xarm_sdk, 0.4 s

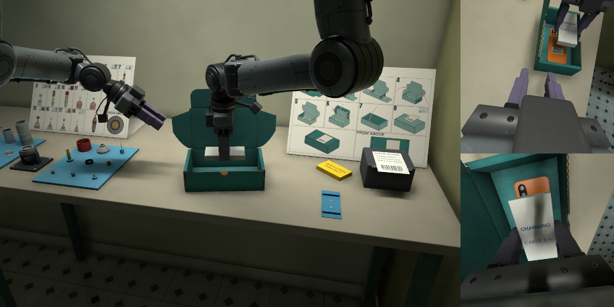R 245 -110 97, 0 0 -100, -100 8 0, 54. L 336 73 156, -6 -76 -64, -100 8 0, 31. Base. Camera -628 -66 543, 89 -6 -46, -8 -100 -2
right.set_servo_cartesian([245.2, -109.7, 96.8, -179.9, -0.1, -94.5])
right.set_gripper_position(486)
left.set_servo_cartesian([335.7, 72.6, 156.3, -180.0, -50.1, -94.8])
left.set_gripper_position(277)
base.move(0.0, 0.0, 0.0)

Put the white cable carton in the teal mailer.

right.set_servo_cartesian([245.1, -108.9, 55.4, -179.9, 0.0, -94.5])
right.set_gripper_position(451)
left.set_servo_cartesian([335.8, 72.9, 156.5, -179.9, -50.1, -94.9])
